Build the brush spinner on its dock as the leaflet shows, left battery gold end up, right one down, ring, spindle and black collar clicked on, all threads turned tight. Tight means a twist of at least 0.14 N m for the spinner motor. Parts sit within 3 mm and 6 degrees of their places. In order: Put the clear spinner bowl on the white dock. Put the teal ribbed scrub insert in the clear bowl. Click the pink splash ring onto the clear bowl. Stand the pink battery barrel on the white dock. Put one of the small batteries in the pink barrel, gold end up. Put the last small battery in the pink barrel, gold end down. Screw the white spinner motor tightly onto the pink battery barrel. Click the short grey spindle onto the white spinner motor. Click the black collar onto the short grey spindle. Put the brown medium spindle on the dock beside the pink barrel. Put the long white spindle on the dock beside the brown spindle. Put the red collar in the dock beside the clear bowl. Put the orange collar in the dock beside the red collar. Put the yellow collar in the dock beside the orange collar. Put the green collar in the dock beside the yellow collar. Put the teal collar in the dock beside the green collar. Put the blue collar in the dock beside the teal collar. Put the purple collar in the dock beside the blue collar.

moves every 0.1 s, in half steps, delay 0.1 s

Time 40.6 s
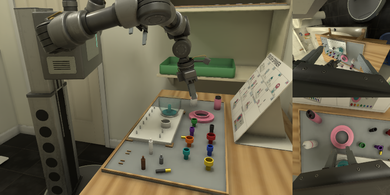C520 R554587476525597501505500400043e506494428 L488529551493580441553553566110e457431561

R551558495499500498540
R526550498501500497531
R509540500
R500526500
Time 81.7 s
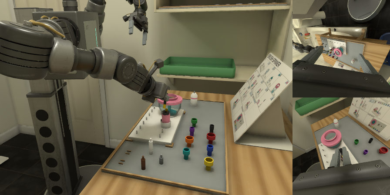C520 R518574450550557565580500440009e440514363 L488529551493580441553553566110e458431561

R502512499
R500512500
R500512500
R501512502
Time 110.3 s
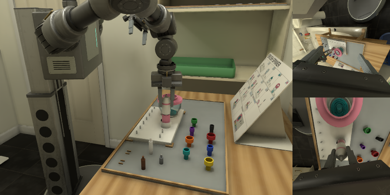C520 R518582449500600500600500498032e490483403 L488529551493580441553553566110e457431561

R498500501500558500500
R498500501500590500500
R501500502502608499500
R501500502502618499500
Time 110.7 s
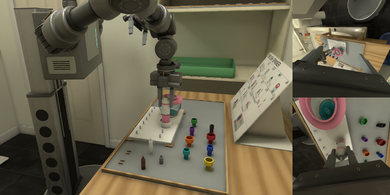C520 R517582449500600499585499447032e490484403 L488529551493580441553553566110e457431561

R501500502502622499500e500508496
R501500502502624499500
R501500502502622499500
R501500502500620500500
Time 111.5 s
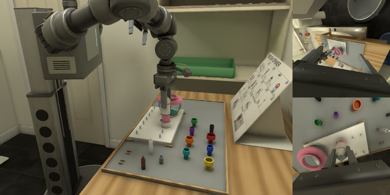C520 R517582449500600500441500419032e490488400 L488529551493580441553553566110e458431561

R501500502500622500500
R499500503500622500500
R499500503502622499500e498504496
R501500502502622499500
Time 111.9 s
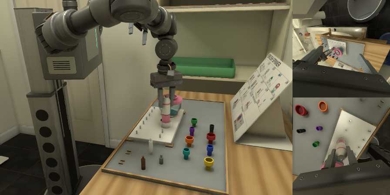C520 R517582449500600499401500489032e491489400 L488529551493580441553553566110e457431561

R501500502502622499500
R501500502502622499500
R501500502502622499500
R500500500500622500500e501506497
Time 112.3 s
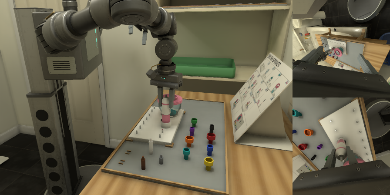C520 R517582449500600500424500566032e491491399 L488529551493580441553553566110e457431561

R500500500500618500500
R501500502500604500500
R501500502502584499500
R501500502502548499500
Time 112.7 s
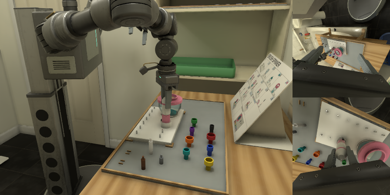C520 R517582449500600499485501599032e491493399 L488529551493580441553553566110e458431561

R499500503502520499500
hold
hold
hold
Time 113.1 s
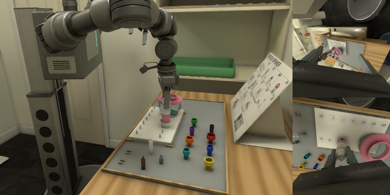C520 R517582449500600499494501600032e491493399 L488529551493580441553553566110e458431561

R501498502502498499510
R501500502502498499509
hold
hold
R499498498500486500500e498494501
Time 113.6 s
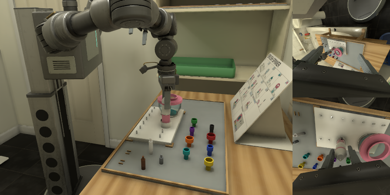C520 R518582450500600500493500600041e491493399 L488529551493580441553553566110e458431561

R499498498500462500500
R500498500500430500500
R498500501498406501500e501488506
R500502500498388501500
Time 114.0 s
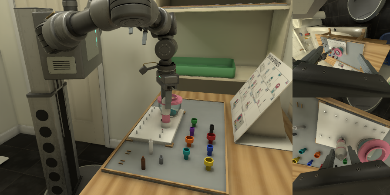C520 R517582449500600500463500593041e491492399 L488529551493580441553553566110e457431561

R500500500500384500500
R500500500500382500500
R500498500500384500500e499490503
R500500500500382500500
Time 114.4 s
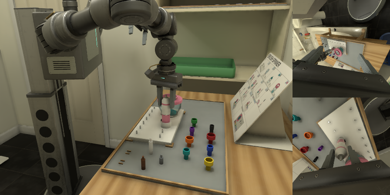C520 R517582449500600500408500539041e491490400 L488529551493580441553553566110e457431561

R500500500500382500500
R498500501500382500500e499492503
R498500501500382500500
R500498500500384500500
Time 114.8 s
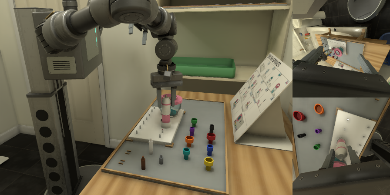C520 R517582449500600500408500462041e491489400 L488529551493580441553553566110e458431561

R500500500500384500500e498486505
R500500500500382500500
R500500500500382500500
R500498500500382500500
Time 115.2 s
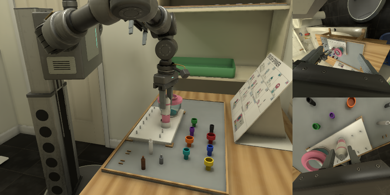C520 R517582449500600500462500407041e490487401 L488529551493580441553553566110e457432561

R500498500499382498500
R500500500500384500500e500488504
R500500500500382500500
R500500500500382500500
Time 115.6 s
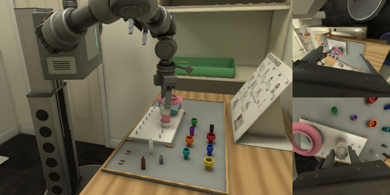C520 R517582449500600500539500408041e490485402 L488529551493580441553553566110e458431561

R500500500500382500500e498490505
R500500500500384500500
R500500500500382500500
R498500501500382500500e501506497
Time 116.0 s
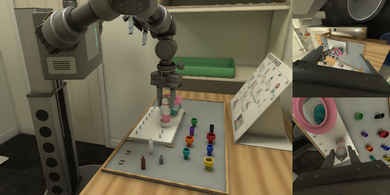C520 R518582449500600500593500464041e490483403 L488529551493580441553553566110e457432561

R498500501500384500500
R500500500500392500500
R502500499500408500500
R500498500500438500500
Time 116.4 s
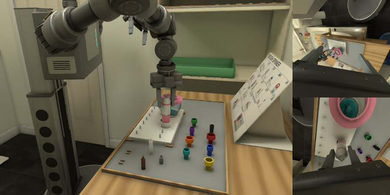C520 R517582449500600500592500538041e490484402 L488529551493580441553553566110e457431561

R498498501500470500500
R500500500500490500500
R500500500
hold
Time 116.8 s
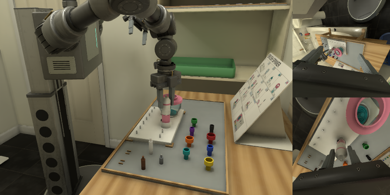C520 R517582449500600500583500556041e490484402 L488529551493580441553553566110e457431561

R500500500500502500483
R500500500
R500500500500500500500
hold
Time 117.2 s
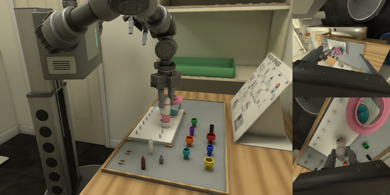C520 R517582449500600500583500556032e490484402 L488529551493580441553553566110e457431561

hold
hold
R500500500500500500490
R500500500500506500500
R500500500500530500500
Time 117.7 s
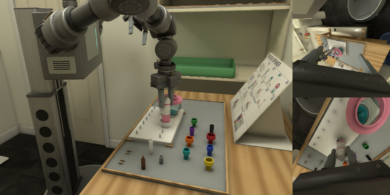C520 R517582449500600500583500556031e490484402 L488529551493580441553553566110e457431561

R500500500500560500500
R500500500500590500500
R500500500500612500500
R498500501500620500500e501506497
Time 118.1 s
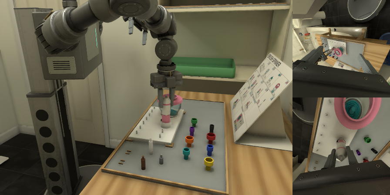C520 R518582449500600500599500515031e490486401 L488529551493580441553553566110e457431561

R498500501500624500500
R498500501500622500500
R501500502500622500500
R501500502500624500500e501506497
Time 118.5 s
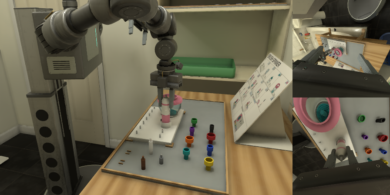C520 R517582449500600499578499438031e491488401 L488529551493580441553553566110e458431561

R499500503502624499500
R499500503502624499500
R499500503502622499500e500508496
R500500500502622499500
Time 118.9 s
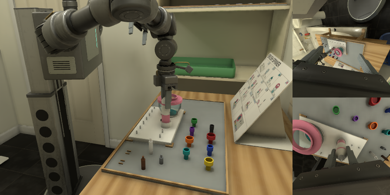C520 R517582449500600499505499400031e491489400 L488529551493580441553553566110e457431561

R501500502502622499500
R501500502502622499500
R501500502502622499500e499506498
R501500502502624499500
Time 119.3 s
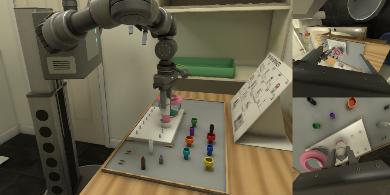C520 R517582449500600499430500428031e491491400 L488529551493580441553553566110e458431561

R501500502502624499500
R501500502502624499500e498492501
R501500502502624499500e498482505
R501500502500624500500
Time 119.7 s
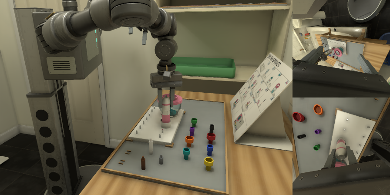C520 R517582449500600500400500503031e491490400 L488529551493580441553553566110e458431561

R502500504501620497500
R502500504502604499500
R500500500502584499500
R499498498501552502500
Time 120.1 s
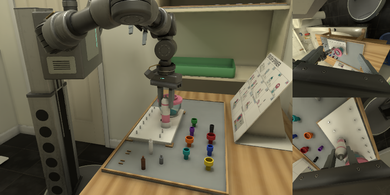C520 R518583450501600500427501569032e491491399 L488529551493580441553553566110e458431561

hold
hold
hold
hold
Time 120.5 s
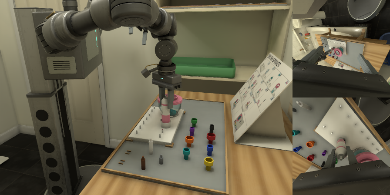C520 R518583449501600500437500578031e491492399 L488529551493580441553553566110e458431561

R498498501500490500500e500492504
R498498501500476500500e499492503
R497498499500478500500
R499498498498488501510
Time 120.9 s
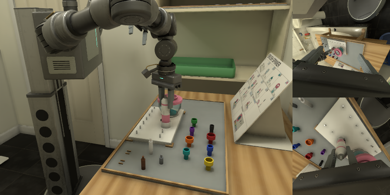C520 R518582450501600500429500571031e491491399 L488529551493580441553553566110e457431561

hold
R499500498499500503500
hold
hold
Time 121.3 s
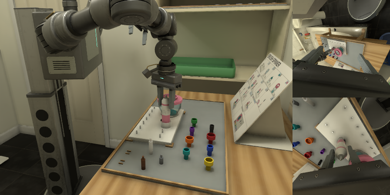C520 R517582449500600500428500570041e491491399 L488529551493580441553553566110e457431561

hold
hold
R498486501
R498468501
R500440500499498498500e482448504
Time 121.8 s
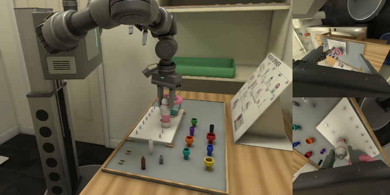C520 R517580449500600500428500570041e490489399 L488529551493580441553553566110e457431561

R499422494499494498500e471428505
R495416471497484499500e458430492
R489430443496476502491e448450472
R484462405495468503500e436462456
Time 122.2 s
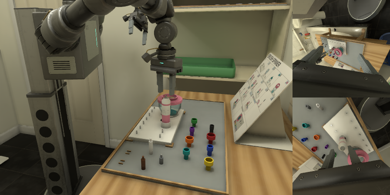C520 R517565444501600498422501563041e483477397 L488529551493580441553554566110e457431561

R481492377492460502500e434486444
R480522365492454502500e437514436
R481542369490452503500
R481562377490450503500
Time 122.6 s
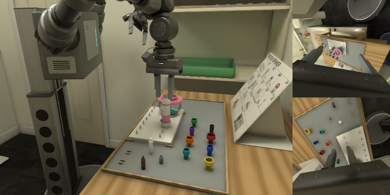C520 R513567420500600494407503538032e470478385 L488529551493580441553553566110e458431561

R484576387490452503500
R485586398491456504500
R487590415491460504500
R490584440493468504500
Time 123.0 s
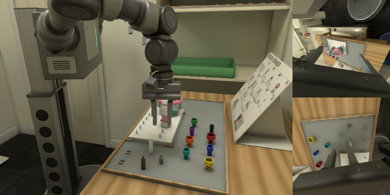C520 R510583400500599489400501508032e464489377 L488529551493580441553553566110e458431561

R496574464494476501500e498558483
R499558485496486500500e503554487
R500542496497492499500e503540492
R500526500
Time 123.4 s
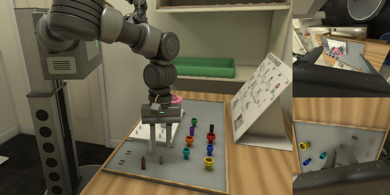C520 R510595395501599486400500496032e465499374 L488529551493580441553553566110e457431561

R500516500500498500500
R501506502
hold
hold
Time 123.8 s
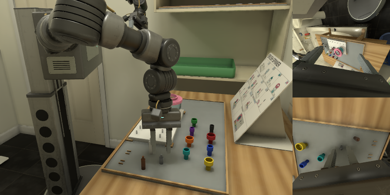C520 R510597395501599486400500495032e465500374 L488529551493580441553553566110e457431561

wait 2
R500516500
R500530500
R500536500e506530499
R500528500e504530498
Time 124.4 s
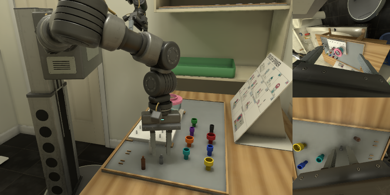C520 R510601395501599486400500495032e466503375 L488529551493580441553553566110e457431561

R498522501
R500516500
R501510502
hold
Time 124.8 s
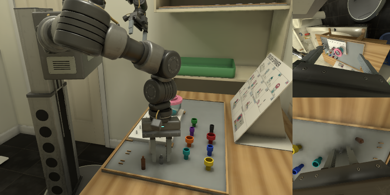C520 R510605395501599486400500495032e467506374 L488529551493580441553553566110e457431561

hold
R500498500500500500474
hold
hold
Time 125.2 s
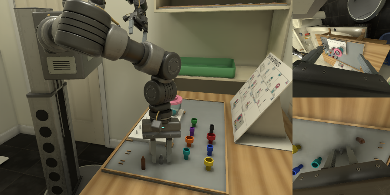C520 R510605395501599486400500495023e467506374 L488529551493580441553553566110e457431561

hold
hold
hold
R500488500
R498472501500498500500
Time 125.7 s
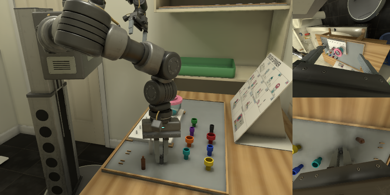C520 R510605395501599486400500495012e467506374 L488529551493580441553553566110e457431561

R499446503500492500500
R500424509500482500500
R503406523503468501500
R504398540503454501500e493448508
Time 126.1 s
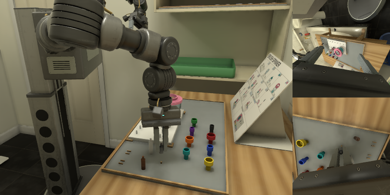C520 R510591397503599487401501484012e463500373 L488529551493580441553553566110e457431561

R507394564501444502500e506428521
R509396581501438502500e517418534
R512404595501434502500e521412543
R513414603503430501500e523412551
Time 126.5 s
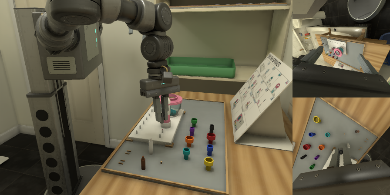C520 R511571411507599489416500446012e465485379 L488529551493580441553553566110e457431561

R512430613500430500500e534422559
R512448619500434500500e543440564
R513468621500440500500e551456566
R512486614500448500500e554468567
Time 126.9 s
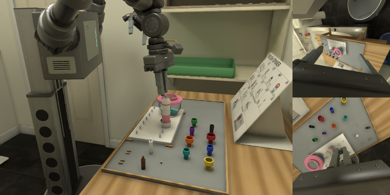C520 R514560433511599493448500415012e473472391 L487529551493580441553553566110e457432561

R510502596501458497500e548484556
R506512571501470497500e539496543
R504522538502482499500e526506525
R502524517500490500500e518510513
